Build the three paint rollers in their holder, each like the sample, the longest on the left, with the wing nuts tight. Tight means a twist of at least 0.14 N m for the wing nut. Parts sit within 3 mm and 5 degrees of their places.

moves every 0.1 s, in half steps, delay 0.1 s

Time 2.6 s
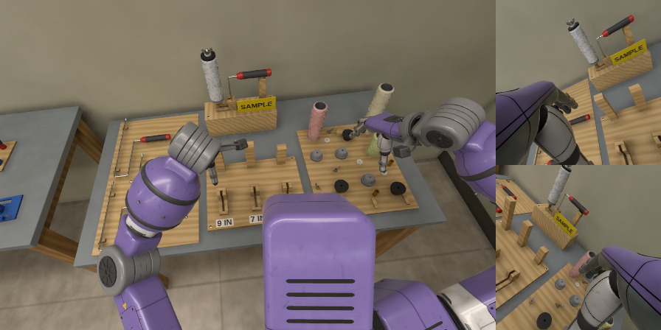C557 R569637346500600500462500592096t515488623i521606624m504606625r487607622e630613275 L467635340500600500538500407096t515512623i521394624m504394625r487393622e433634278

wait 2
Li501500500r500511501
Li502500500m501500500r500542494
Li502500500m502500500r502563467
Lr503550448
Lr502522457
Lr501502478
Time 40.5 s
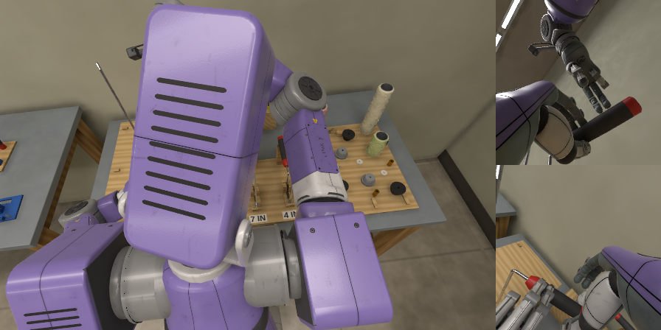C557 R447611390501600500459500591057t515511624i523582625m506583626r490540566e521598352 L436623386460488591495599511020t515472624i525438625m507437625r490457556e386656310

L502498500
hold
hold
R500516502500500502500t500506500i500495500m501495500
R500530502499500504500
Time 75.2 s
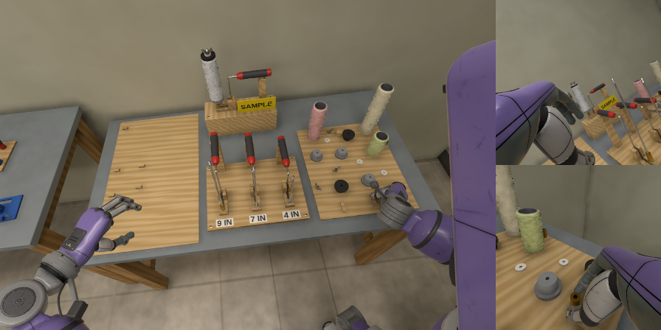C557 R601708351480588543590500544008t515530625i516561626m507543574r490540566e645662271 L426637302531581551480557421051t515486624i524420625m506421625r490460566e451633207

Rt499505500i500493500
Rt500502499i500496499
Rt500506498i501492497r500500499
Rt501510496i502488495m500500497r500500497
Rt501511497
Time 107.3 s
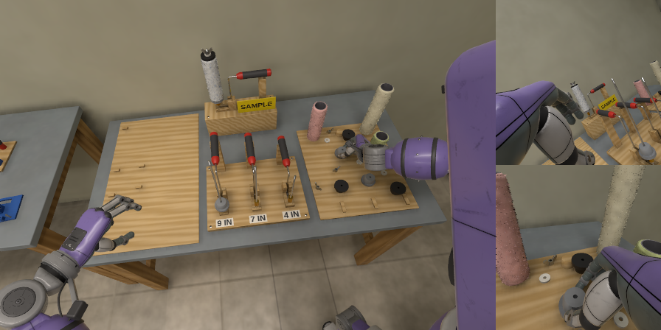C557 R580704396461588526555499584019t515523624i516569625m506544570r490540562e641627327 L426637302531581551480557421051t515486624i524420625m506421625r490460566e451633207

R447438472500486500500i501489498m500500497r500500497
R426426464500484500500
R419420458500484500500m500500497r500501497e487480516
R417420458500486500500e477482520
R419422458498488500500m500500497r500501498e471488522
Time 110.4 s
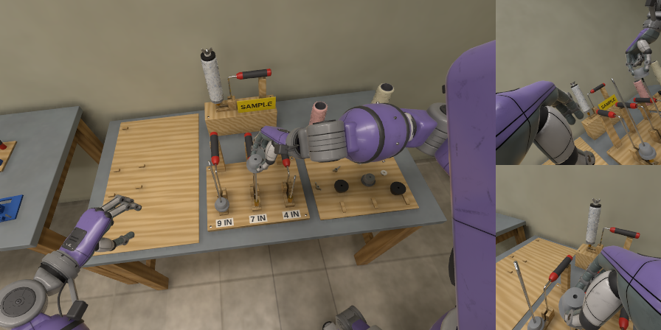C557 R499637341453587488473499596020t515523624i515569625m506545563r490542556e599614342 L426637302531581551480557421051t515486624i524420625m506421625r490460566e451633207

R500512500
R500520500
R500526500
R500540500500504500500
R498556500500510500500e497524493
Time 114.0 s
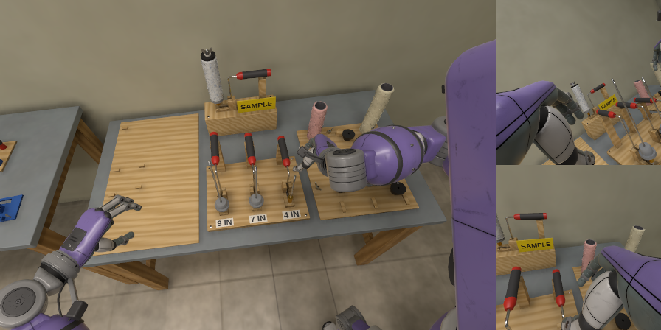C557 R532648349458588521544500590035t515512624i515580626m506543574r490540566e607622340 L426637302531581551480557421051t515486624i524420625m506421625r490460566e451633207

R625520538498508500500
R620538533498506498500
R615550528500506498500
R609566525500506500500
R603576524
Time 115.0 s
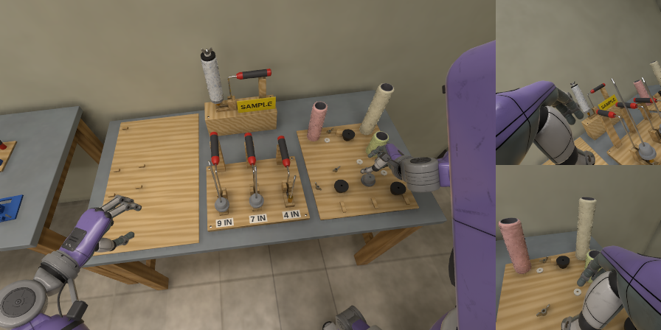C557 R591684364460588525553500585035t515512624i515580626m506543574r490540566e662609315 L426637302531581551480557421051t515486624i524420625m506421625r490460566e451633207

R560598508500506500500
R536580505e489524506
R511556504
R501526504
R500510498500502498500
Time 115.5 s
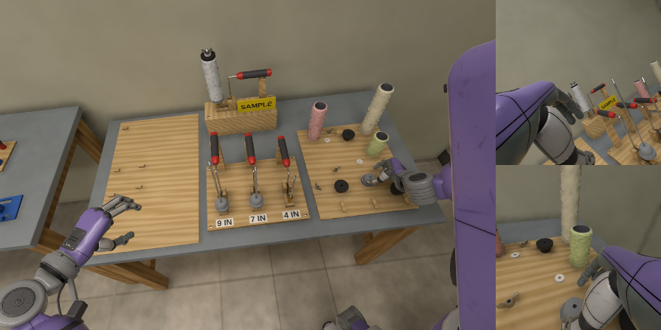C557 R599702366460588526555500584035t515512624i515580626m506543574r490540566e661614315 L426637302531581550480557420051t515486624i524420625m506421625r490460566e451633207

R500500500
hold
R500502500t500503500i500497500
R498512500t500505500i500495500
R498522500i500495500
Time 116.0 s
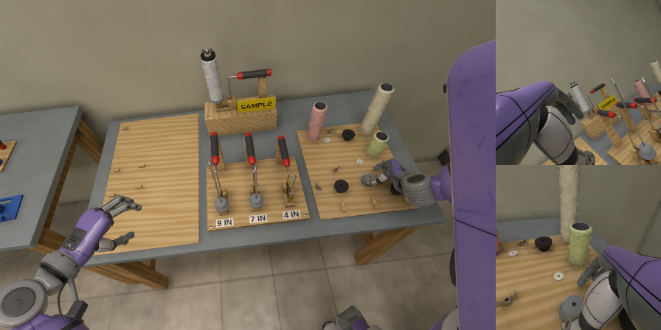C557 R599702366461588526555499583033t515514624i515579626m506543574r490540566e660615315 L426637302531581551480557421051t515486624i524420625m506421625r490460566e451633207

R498526502t500504500i500494500
R500522500t500504500i500494500
R500514500t500504500i500494500
Rt500504500i500494500
R500500500t500504500i500493500
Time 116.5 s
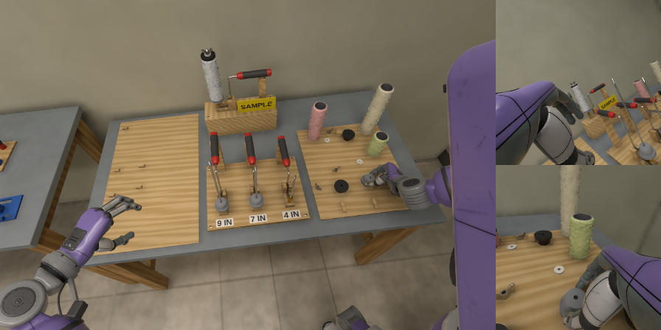C557 R599707366461588526555499583022t516520625i515570626m506543574r490540566e658618316 L426637302531581551480557421051t515486624i524420625m506421625r490460566e451633207

Rt500502500i500496499
Rt500506499i501493498m500500499r500500499
Rt500511498i501489497m500500497r500500497
Rt500512497i501489497
R500496500t500513497i501488497m500500497r500500497
R496482499m500500497r500500497
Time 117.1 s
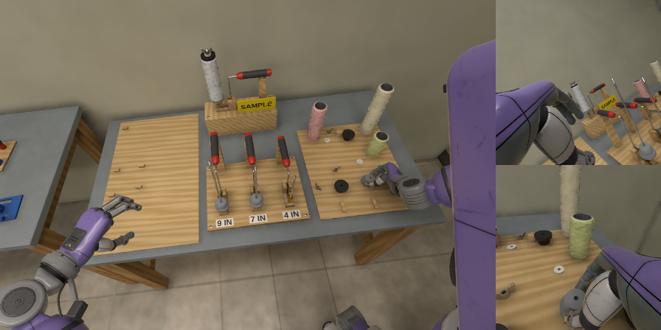C557 R599707366461588526555500583020t515521624i515568625m506543572r490540563e658618316 L426637302531581551480557421051t515486624i524420625m506421625r490460566e451633207

R488462498500496502500t501512498m500500497
R464440495500488500500t501509499i501491498m500500497r500500497
R437424489498482500500t501506499i501494499m500500497
R417412487500478500500r500501498
R411410485500476500500m500501499
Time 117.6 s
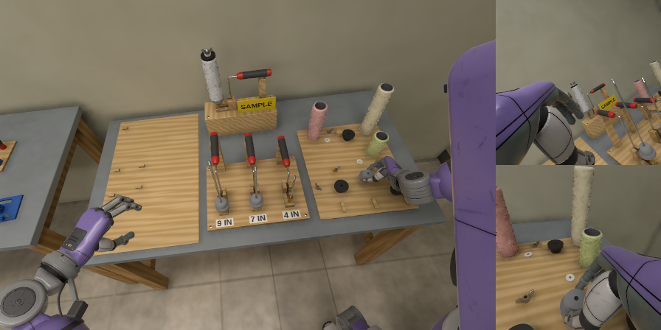C557 R591695364459588523549500587020t515521624i515568625m506543567r490541559e660614316 L426637302531581551480557421051t515486624i524420625m506421625r490460566e451633207

R405410484500476500500t501507499i501493499
R403412484500476500500t501509499i501491498m500501499r500501500e471502531
R399418485500476500500r500501499
R393424486500476502500t501510499i501490498m500500498
R390436481500474502500t501510498m500500498r500501498
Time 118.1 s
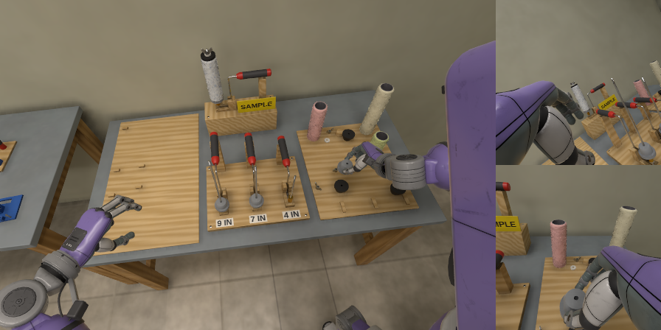C557 R566672360456589514529500596021t515521624i515568626m506545565r490542558e653614323 L426638302531581550480557420051t515486624i524420625m506421625r490460566e451633207

R387446474500470500500t501512497i501489497e423518545
R385450462500466500500t501510498i501490498e421512545
R396454452500460500500t501508499i501491498e429504536
R414462453500454502500t500510499i501490498
R434470462500454502500t500511498i501488497
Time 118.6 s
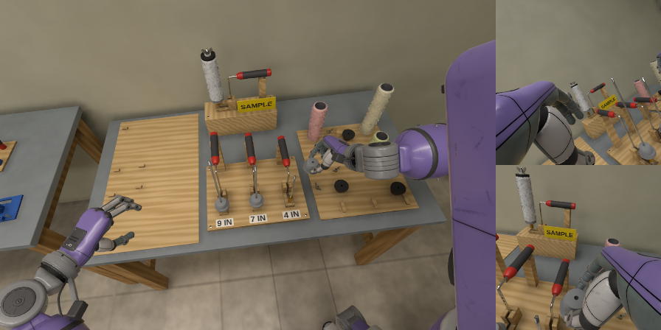C557 R536657350454589500499500600020t516521624i515568626m506545563r490543556e634618334 L426638302531581550480557420051t515486624i524420625m506421625r490460566e451633207

R464490478500464502500t500513498
R487504493500478502500t501513497
R500508500500490500500i502488497
Rt501509498i502491498
Rt500505499i501494499m500500501r500500501
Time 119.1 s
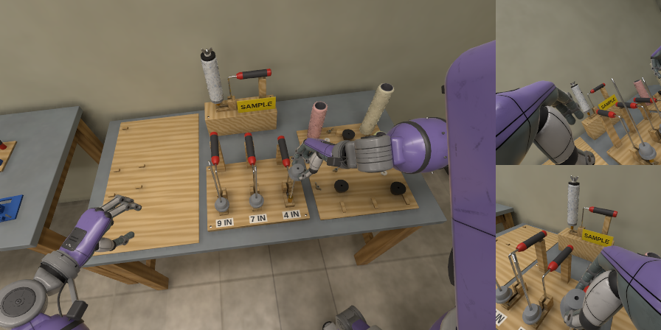C557 R527654344455588487472500596020t515522624i515568626m506545563r490543556e631618336 L426637302531581551480557421051t515486624i524420625m506421625r490460566e451633207

Rm500500502r500499502
Rt500506499
R498506502499500504500m500500502r500499502
R496514501499500506500
hold
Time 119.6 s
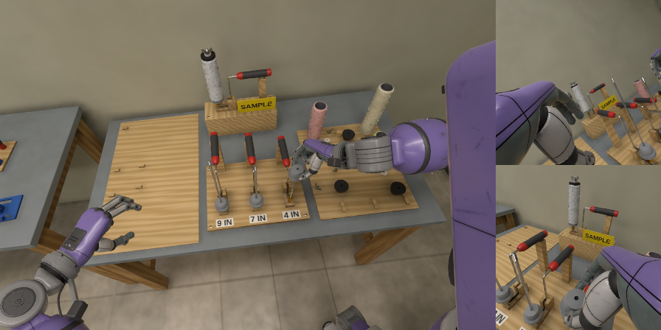C557 R526655345453587486472500596021t515521624i515569626m506544565r490542558e631618335 L426637302531581551480557421051t515486624i524420625m506421625r490460566e451633207

R500506500
R500506502
R498512500
R498522500
R500534500500502500500
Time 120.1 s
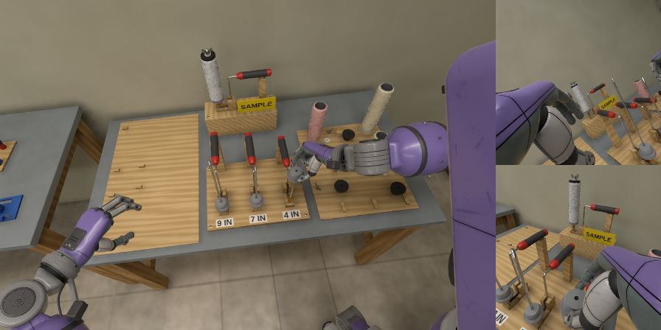C557 R526658345453587486472500596021t515521624i515569626m506544566r490542559e631619335 L426637302531581551480557421051t515486624i524420625m506421625r490460566e451633207

R500546500502512500500
R498556498500522500500e480532496
R498560498500530498500
R498560498500536498500
R499560496500538498500
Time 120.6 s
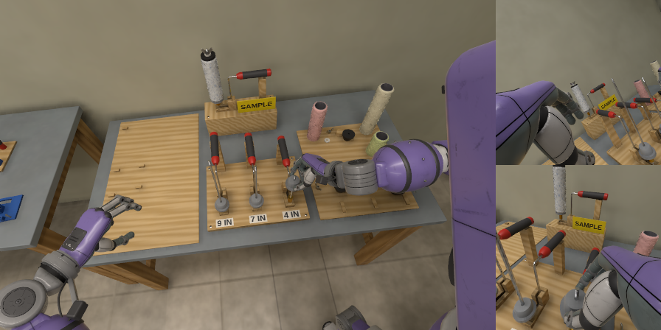C557 R526672345452587495489500599021t515521624i515568626m506544566r490542559e628627334 L426637302531581550480557420051t515486624i524420625m506421625r490460566e451633207

R499558496500538498500m500500501
R499560496500538498500t500507499e456546485
R498558498500532498500t500508499i501492498
R498550498500520498500t500506499i501494499
R500540498500510500500
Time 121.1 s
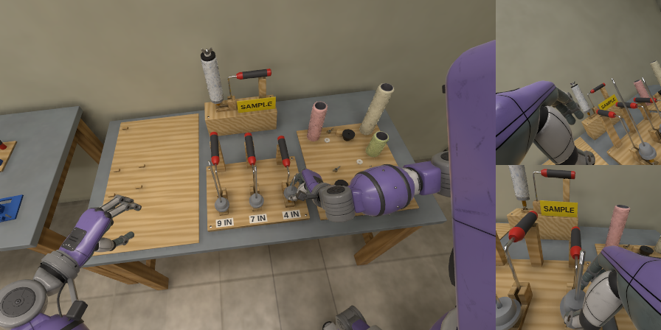C557 R525687344454588510521500598021t515521624i515568626m506544567r490542559e617640329 L426637302531581551480557420051t515486624i524420625m506421625r490460566e451633207

R500520500500504500500
R500508500
hold
hold
R500498500t500505499i500495499
Rt500502500i500498500
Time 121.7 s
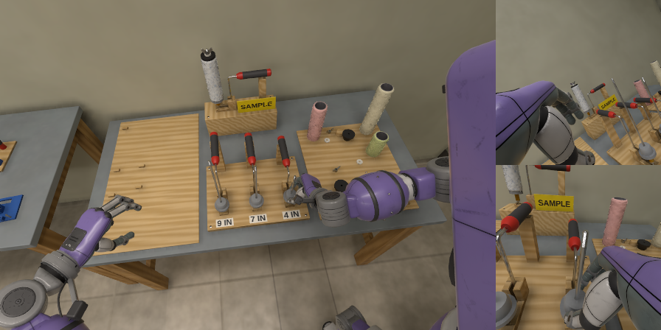C557 R525691344454588511524500597021t515521624i515569626m506544567r490542559e615643328 L426637302531581551480557421051t515486624i524420625m506421625r490460566e451633207

R500496500t500499500i500501500
R502494500t500499500i500501500
R509482498t500498500i500502500
R519466496t500497500i500502500
R531444496502506502500t500494500i500507500m500500501r500500501e524474511
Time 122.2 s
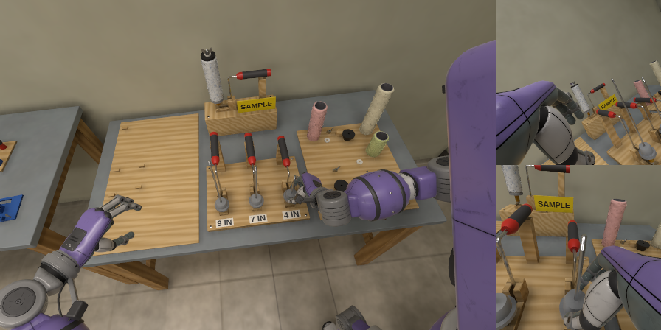C557 R527688344454588512524500597024t515519624i515571626m506544567r490542559e617642328 L426637302531581551480557421051t515486624i524420625m506421625r490460566e451633207

R545426501504512503500t500490500i500512499m500499504r500499504e532468513
R561416519505518505500t500486500i500515499m500499505r500499505e545464511
R574418538507524508500t500486500i500515500m500500505r500499505e558458508
R581430562508528510500t500492500e566454499
R582450578510530510500m500500502e567456494
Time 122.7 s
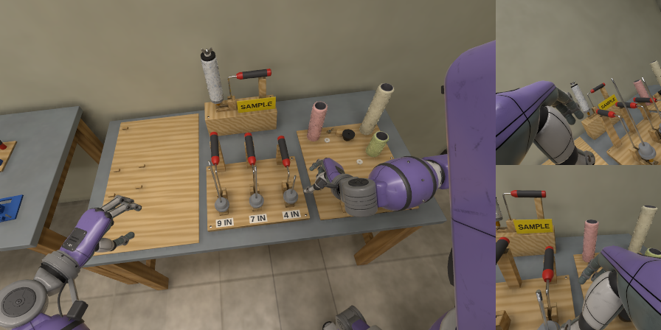C557 R540670348453586521536497593047t515504625i515588625m506543572r490541564e627634330 L426638302531581550480557421051t515486624i524420625m506421625r490460566e451633207

R586466587510532510500r500500501e568458488
R586474589510530510500e565460483
R587480590510530510500e557460481
R592486589510532510500e551464480
R591488584512532511500e543468480
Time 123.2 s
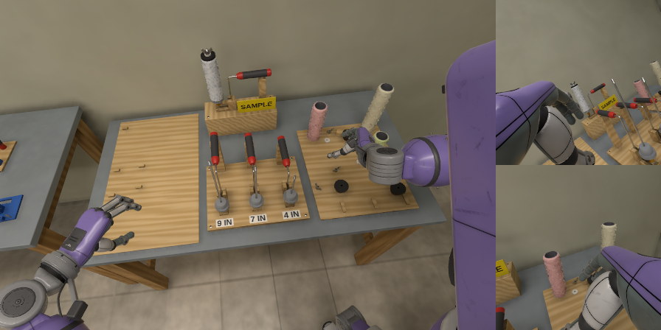C557 R565660374454577544563494577052t515501624i515592626m506543574r490540566e647620326 L426637302531581551480557421051t515486624i524420625m506421625r490460566e451633207

R593490581512532511500
R598488580512534511500
R599490576512536511500
R601488574514538513500
R601488572514538513500
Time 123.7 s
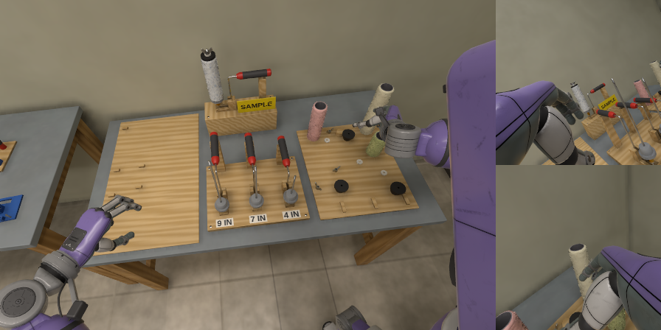C557 R589657395462568563583495556052t515501624i515592626m506543574r490540566e654615322 L426637302531581551480557421051t515486624i524420625m506421625r490460566e451633207

R598486568512536511500
R589488562510532510500e502488502
R557500549507520508500
R523508536504508503500
R504508519
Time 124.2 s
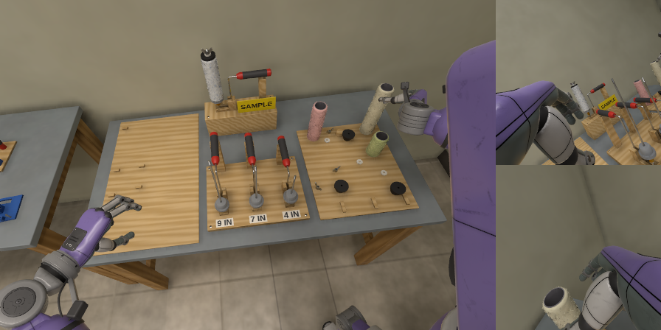C557 R613655414476558578596500529052t515501624i515592626m506543574r490541566e655613322 L426637302531581551480557421051t515486624i524420625m506421625r490460566e451633207

R499502506
hold
hold
R495512513500502500500t500502500
R490522529t500504500i500497500
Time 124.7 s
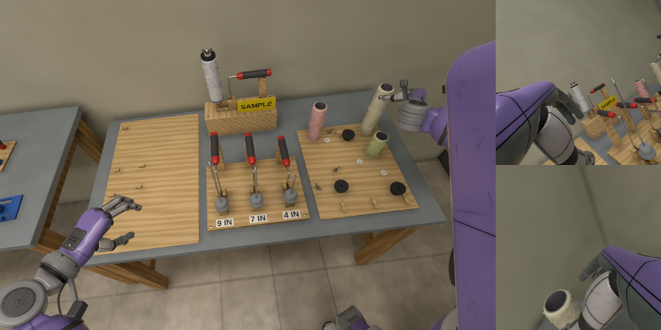C557 R613655415477558578596500528052t515501624i515592626m506543574r490541566e653615323 L426637302531581551480557421051t515486624i524420625m506421625r490460566e451633207

R487526532t500504500
R490522529t500504500
R493516523t500504500i500497500
R494514519t500504500
R496508511t500504500i500497500
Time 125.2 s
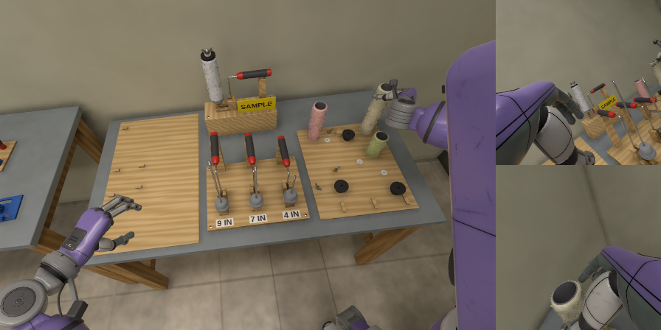C557 R611661423477558578596500528044t515507624i515588626m506543574r490541566e647620326 L426637302531581551480557421051t515486624i524420625m506421625r490460566e451633207

R499502504t500504500i500497500
Rt500504500
Rt500503500i500497500
Rt500503500i500497500
Rt500503500i500497500
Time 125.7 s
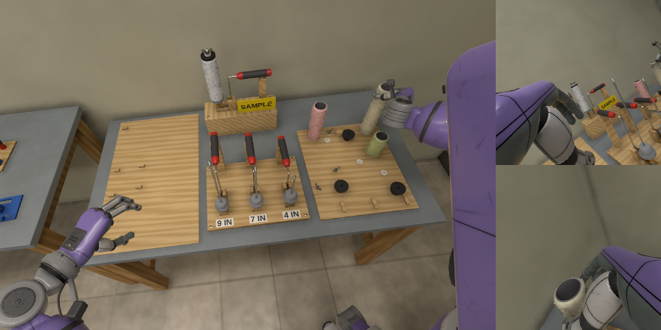C557 R610662424477558579596500528037t515512624i515584626m506543574r490541566e646620326 L426637302531581551480557421051t515486624i524420625m506421625r490460566e451633207

Rt501503500i500497500
Rt500499500i500496500
Rt500502500i500497500
Rt501509499i501492499m500500498r500500498
R500498500t501515498i501488498m500500497r500500497
R500482500t501515498m500500497
R500460500t501516498i501485498m500500497r500500497
R498438500500502498500m500500497r500500497
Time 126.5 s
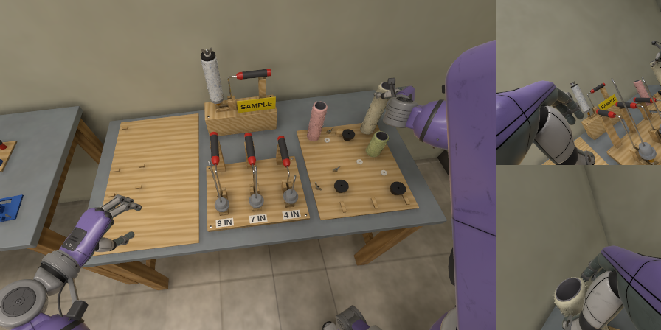C557 R610658424477558579596500528032t515515624i515581625m506544570r490541563e647619326 L426637302531581551480557421051t515486624i524420625m506421625r490460566e451633207

R496420497m500500497
R487398493500500500500m500500497r500500497
R476382487e505464507
R462376478500494500500m500500497r500501497e498462512
R447384471500488500500
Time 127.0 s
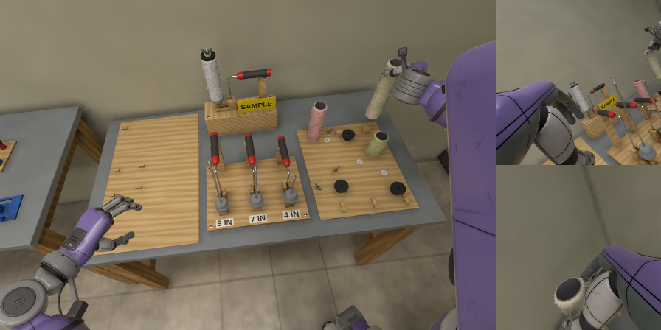C557 R605631421477558578596500529032t514515624i515581625m506544566r490541558e648611328 L426637302531581551480557421051t515486624i524420625m506421625r490460566e451633207

R432392463500484500500
R421406459500480500500m500501498r500501499
R411420455500476500500
R402426453500470500500e469484522
R399434454500468500500
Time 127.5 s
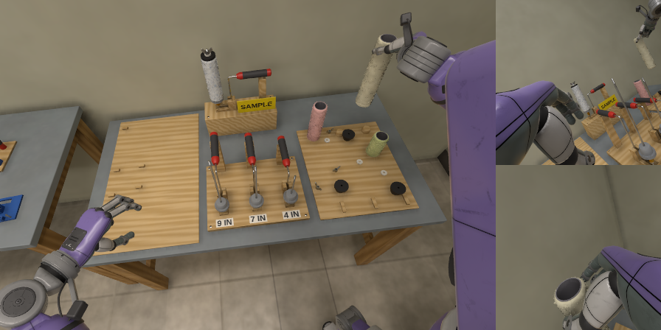C557 R585608410464558573589500545033t514515624i515581625m506545563r490542556e643608332 L426637302531581550480557420051t515486624i524420625m506421625r490460566e451633207

R395438456500466500500
R392446459500464500500
R390448461500464500500e444484525
R389454454500464500500e442482523
R387462446500466502500e436484521
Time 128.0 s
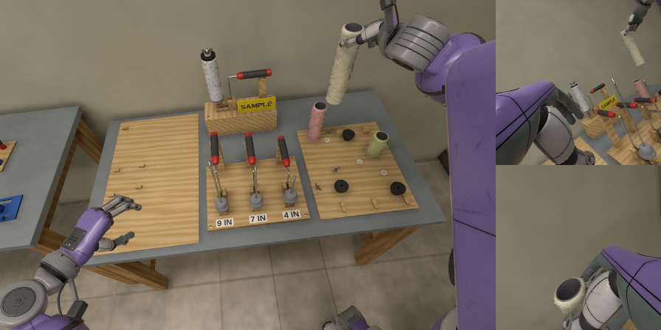C557 R552591397441558556568499573033t514515624i515581625m506545563r490542556e627603340 L426637302531581551480557421051t515486624i524420625m506421625r490460566e451633207

R390470440500470502500e433488519
R391472434500474500500e425486517
R392474430500476500500e424484513
R391476426500476500500e416484509
R393476426500476502500e416482503
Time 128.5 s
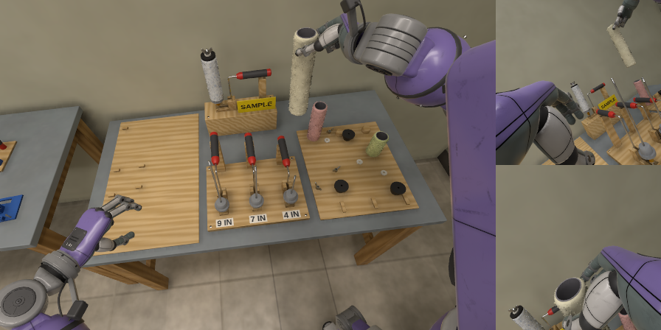C557 R525584380430558541550500587033t514515624i515581625m506545563r490542556e610600343 L426637302531581550480557420051t515486624i524420625m506421625r490460566e451633207

R393480426500478500500e415482498
R394478423502478500500e414478492
R397480425500478500500e415478486
R398478423500478502500e418480483
R396482423500476500500e417478477
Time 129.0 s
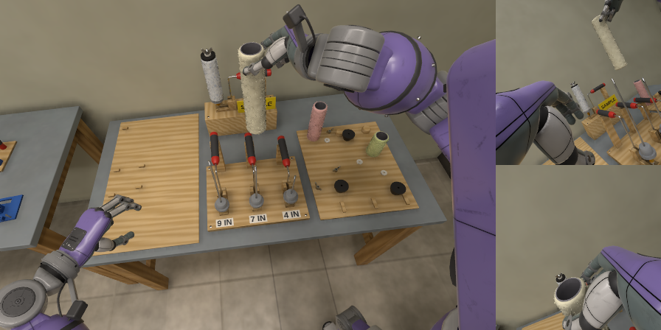C557 R496578359423558525531500595033t514515624i515581625m506545563r490542556e587594342 L426637302531581550480557420051t515486624i524420625m506421625r490460566e451633207

R396480423500476500500e424470472
R399480424500476500500e439458471
R421494440500478502500e456472476
R447510460500480502500
R475534483
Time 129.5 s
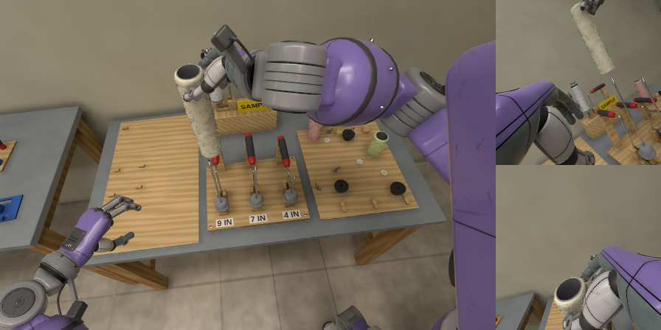C557 R471575340419558509511500599033t515515624i515581625m506545563r490542556e568586335 L426637302531581551480557421051t515486624i524420625m506421625r490460566e451633207

R493562496500496500500
R500588500
R500612500e520568512
R498626502e523572509
R498630502e520584502
